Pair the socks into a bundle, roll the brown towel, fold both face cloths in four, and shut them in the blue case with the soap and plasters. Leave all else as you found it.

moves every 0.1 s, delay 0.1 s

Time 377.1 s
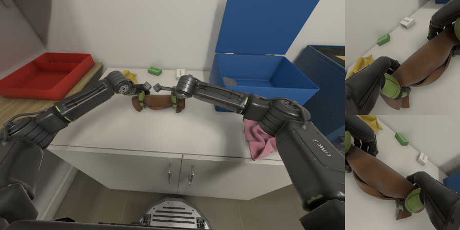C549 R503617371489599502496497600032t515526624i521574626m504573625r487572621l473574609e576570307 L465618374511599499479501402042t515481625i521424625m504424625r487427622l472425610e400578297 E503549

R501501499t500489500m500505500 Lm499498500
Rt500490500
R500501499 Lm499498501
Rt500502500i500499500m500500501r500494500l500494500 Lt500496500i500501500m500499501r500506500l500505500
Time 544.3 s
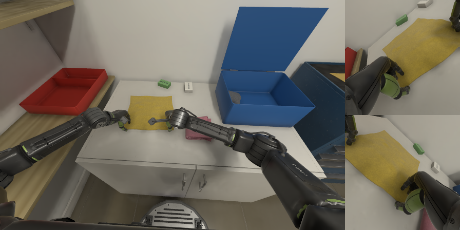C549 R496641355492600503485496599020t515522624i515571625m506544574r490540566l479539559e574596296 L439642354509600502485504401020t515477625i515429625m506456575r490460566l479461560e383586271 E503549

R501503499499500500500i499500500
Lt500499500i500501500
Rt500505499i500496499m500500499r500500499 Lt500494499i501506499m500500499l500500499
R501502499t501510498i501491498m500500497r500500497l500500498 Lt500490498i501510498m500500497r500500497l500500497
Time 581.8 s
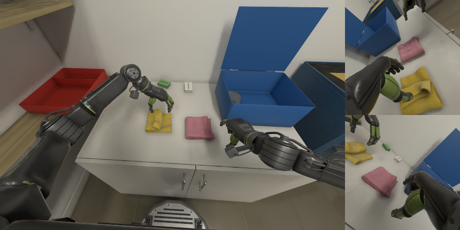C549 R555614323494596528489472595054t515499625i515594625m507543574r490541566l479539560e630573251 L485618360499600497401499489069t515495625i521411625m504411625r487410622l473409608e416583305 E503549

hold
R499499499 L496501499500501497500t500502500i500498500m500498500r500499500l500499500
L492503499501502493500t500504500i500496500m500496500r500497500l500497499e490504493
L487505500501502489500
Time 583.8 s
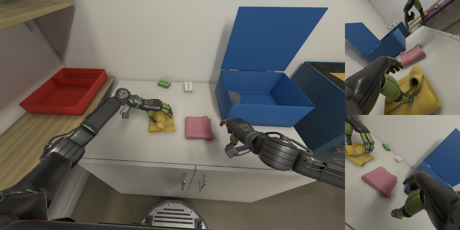C549 R555614323494596528489472595054t515499625i515594625m507543574r490541566l479539560e630573251 L487633359538592500408538493079t515501625i521406625m504406625r487406622l472405607e414598294 E503549

L514496499
L513496499
L511496498
L508497498
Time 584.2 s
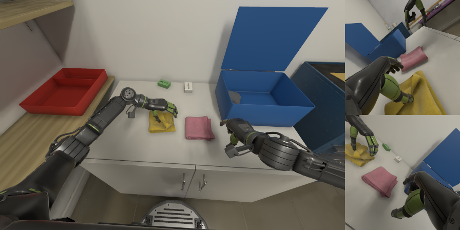C549 R555614323494596528489472595054t515499625i515594625m507543574r490541566l479539560e629573251 L493631359538592500408538493079t515501625i521406625m504406625r487406622l472405607e417599295 E503549

L506497499
L503498499
hold
hold
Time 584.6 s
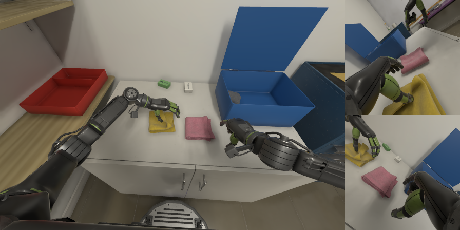C549 R555614323494596528489472595054t515499625i515594625m507543574r490541566l479539560e629573251 L496631359538592500408538493079t515501625i521406625m504406625r487406622l472405607e419599296 E503549

hold
hold
hold
L497499501
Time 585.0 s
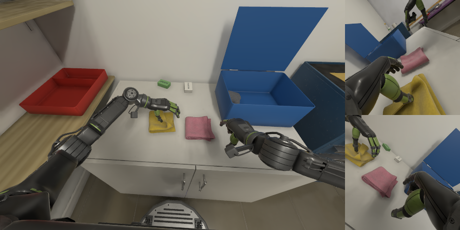C549 R555614323494596528489472595054t515499625i515594625m507543574r490541566l479539560e629573251 L496631359538592500408538493079t515501625i521406625m504406625r487406622l472405607e418599296 E503549

L494499502500499500500
L491499504500498500500
L489499505e495495501
L489500507500499500500
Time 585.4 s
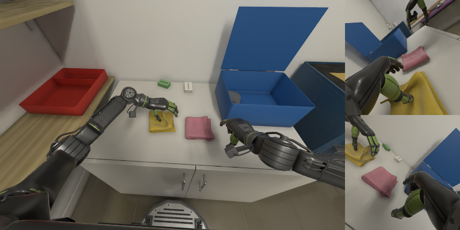C549 R555614323494596528489472595054t515499625i515594625m507543574r490541566l479539560e629573251 L493631360538592500408538491079t515501625i521406625m504406625r487406622l472405607e418599296 E503549

L490500509
L490500511
L491499513
L493500513
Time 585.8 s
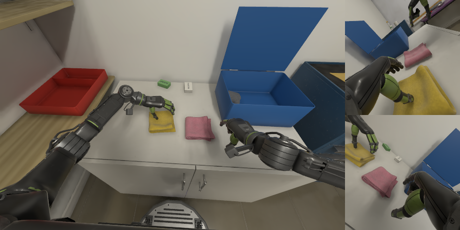C549 R555614323494596528489472595054t515499625i515594625m507543574r490541566l479539560e630573251 L489631365538592501408538491079t515501625i521406625m504406625r487406622l472405607e418596297 E503549

L496501510
L503501508
L510501505
L513500502
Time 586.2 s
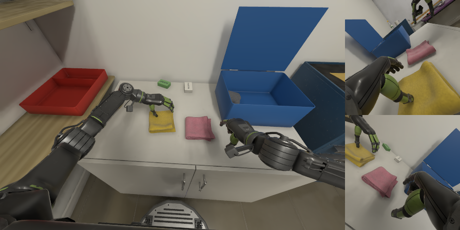C549 R555614323494596528489472595054t515499625i515594625m507543574r490541566l479539560e630573251 L489632369538592500408538491079t515501625i521406625m504406625r487406622l472405607e422594301 E503549

L514498500
L513496499
L513494498
L513493497
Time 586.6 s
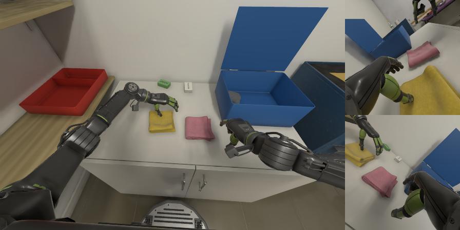C549 R555614323494596528489472595054t515499625i515594625m507543574r490541566l479539560e629573251 L495632370538592501408538491079t515501625i521406625m504406625r487406622l472405607e426594302 E503549

L513493496
L513494496
L513496496
L513498495
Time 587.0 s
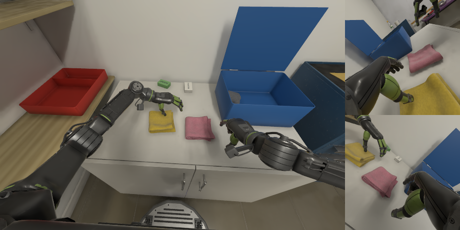C549 R555614323494596528489472595054t515499625i515594625m507543574r490541566l479539560e629573251 L501629369538592501408538491079t515501625i521406625m504406625r487406622l472405607e428594303 E503549

L513499495
L511500496
L510500496
L508500496
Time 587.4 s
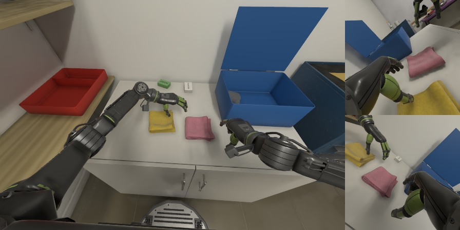C549 R555614323494596528489472595054t515499625i515594625m507543574r490541566l479539560e629573251 L506630367538592500408538491079t515501625i521406625m504406625r487406622l472405607e430595303 E503549

L505500497
hold
hold
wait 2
L495497499500500501500i500501500
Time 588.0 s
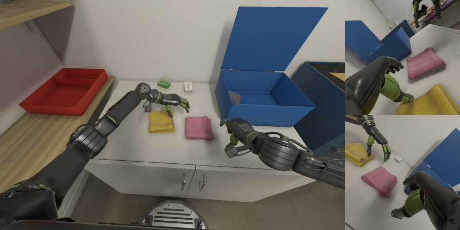C549 R555614323494596528489472595054t515499625i515594625m507543574r490541566l479539560e629573251 L508630367538592500408538491079t515501625i521406625m504406625r487406622l472405607e431595303 E503549

L490496498500500502500r500501500l500501501
L484495497500500503500t500496500i500503500m500502500
L481495496499500504500t500497500m500503500r500502500l500502501e484493500
L478495496499500505500t500496500i500503500m500502500
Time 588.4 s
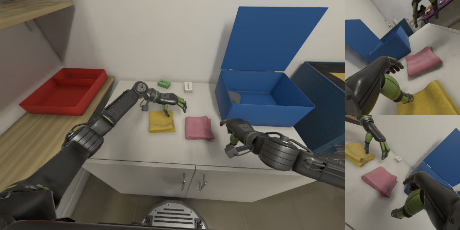C549 R555614323494596528489472595054t515499625i515594625m507543574r490541566l479539560e629573251 L504629366535594500407535491076t515499625i521408625m504407625r487407622l472406607e428595302 E503549

L477495495500501505500t500498500m500502500r500503500l500502501
L476496495500501505500t500496500i500503500
L476498495499500505500t500499500i500501500m500503500r500502500l500502501
L475499495499500506500t500496500i500503500m500502500
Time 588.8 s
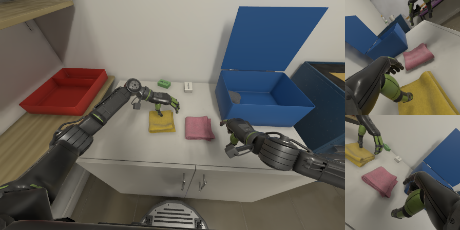C549 R555614323494596528489472595054t515499625i515594625m507543574r490541566l479539560e629573251 L494627364528596499404527491070t515495625i521411625m504409625r487410622l472408608e421592302 E503549

L474501495499501506500t500499500i500501500m500502500r500502500l500502501
L474502495500501505500t500497500i500503500
L474503495500501505500t500501500i499500500m500501500
L477504495500501505500t500501500m500501500
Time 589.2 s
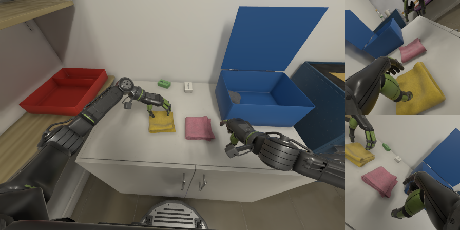C549 R555614323494596528489472595054t515499625i515594625m507543574r490541566l479539560e629573251 L483628362520598499402519492065t515493625i521414625m504412625r487411622l472410609e414591300 E503549

L482506495499501505500i500499500
L488510496499500504500
L492512497500500503500
L495512498500500502500
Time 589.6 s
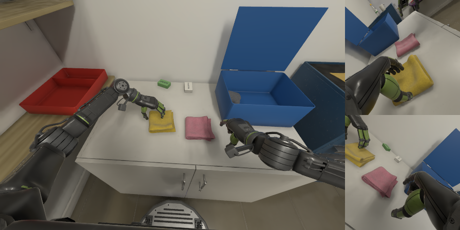C549 R555614323494596528489472595054t515499625i515594625m507543574r490541566l479539560e630573251 L476632361513599498401513492066t515494625i521413625m504412625r487412622l472410609e411590298 E503549

L497509499
L498505499
L499501499
hold
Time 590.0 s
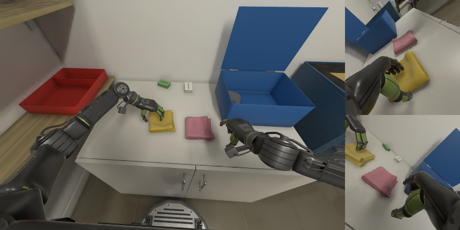C549 R555614323494596528489472595054t515499625i515594625m507543574r490541566l479539560e630573251 L474636361512599497401512492066t515494625i521413625m504412625r487412622l472410609e411591297 E503549

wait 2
L500500500
L500502500
L500505501
L500506501
L500506501
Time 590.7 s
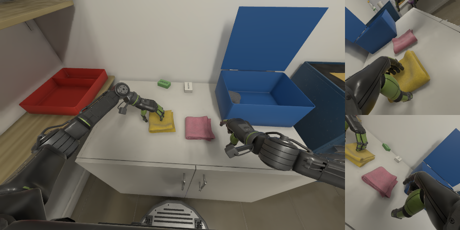C549 R555614323494596528489472595054t515499625i515594625m507543574r490541566l479539560e630573251 L474637361512599498401512492066t515494625i521413625m504412625r487412622l472410609e412592297 E503549

L500506501
L500505501
L500503500
hold
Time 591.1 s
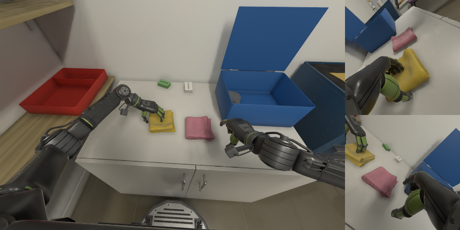C549 R555614323494596528489472595054t515499625i515594625m507543574r490541566l479539560e630573251 L475640362512599497401512492066t515494625i521413625m504412625r487412622l472410609e413593298 E503549

hold
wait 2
L500501499
hold
hold
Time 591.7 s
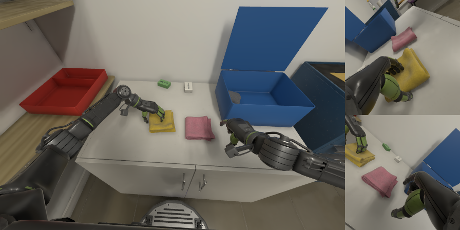C549 R555614323494596528489472595054t515499625i515594625m507543574r490541566l479539560e630573251 L475641362512599498401512492066t515494625i521413625m504413625r487412622l472410609e413593298 E503549

hold
L499501500i500499500
L499501500500500501500t500499500i500501500m500501500r500507500l500506500
L500500499t500493500i500505500m500502500
Lt500499500i500502500m500501500
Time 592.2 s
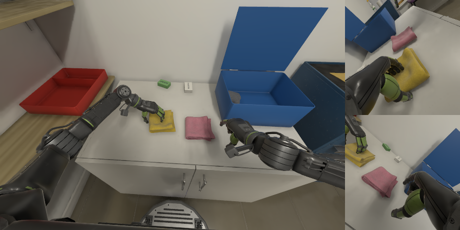C549 R555614323494596528489472595054t515499625i515594625m507543574r490541566l479539560e630573251 L475641362512599498401512493065t515493625i521413625m504413625r487415622l472415610e413593298 E503549

L499501499t500492500i500505500m500503500r500503500l500502500
Lt500499500i500502500m500501500r500503500
Lt500492499i500505500m500502500
L499502499t501486498i500509500m500505500r500503500l500502500
